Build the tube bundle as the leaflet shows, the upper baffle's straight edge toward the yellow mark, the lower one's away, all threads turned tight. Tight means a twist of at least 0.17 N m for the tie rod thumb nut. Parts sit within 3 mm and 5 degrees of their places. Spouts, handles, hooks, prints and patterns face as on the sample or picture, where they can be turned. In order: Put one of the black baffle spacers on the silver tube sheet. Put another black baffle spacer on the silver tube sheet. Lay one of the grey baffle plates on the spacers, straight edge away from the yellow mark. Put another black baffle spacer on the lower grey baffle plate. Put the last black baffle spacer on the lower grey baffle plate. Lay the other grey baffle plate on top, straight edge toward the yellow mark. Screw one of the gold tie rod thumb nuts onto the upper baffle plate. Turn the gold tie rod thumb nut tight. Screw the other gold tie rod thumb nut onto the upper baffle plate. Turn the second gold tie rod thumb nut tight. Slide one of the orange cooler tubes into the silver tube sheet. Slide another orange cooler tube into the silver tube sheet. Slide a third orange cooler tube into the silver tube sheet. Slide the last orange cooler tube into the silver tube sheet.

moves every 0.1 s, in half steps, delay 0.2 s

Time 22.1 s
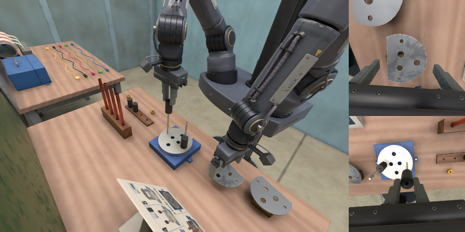C540 R502587368500600500431500572026e510489437 L552624325500600500415500447110e575489332

R502558502
R500558502 L502502500
R502558500e478530477
R502558500
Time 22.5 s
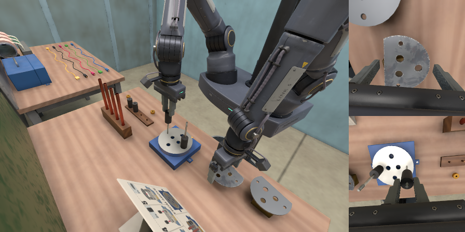C540 R502600368500600500431500572026e507493432 L551628325500600500415500447110e569494331

R502548502
R500538502
R502526500
R502518500
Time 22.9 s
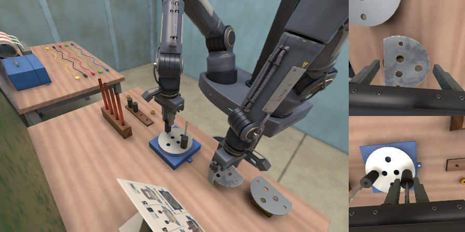C540 R502612368500600500431500572026e503499427 L552628325500600500415500447110e569493331

R500508502
hold
hold
hold
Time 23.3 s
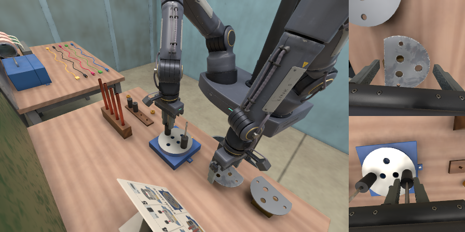C540 R502615368500600500431500572026e503502425 L552628325500600500415500447110e569493331

hold
R502500500500500500515 L500500502500500500460
L500500502500500500460
L502498502500500500460
L502498500
hold
L498498500500500500460
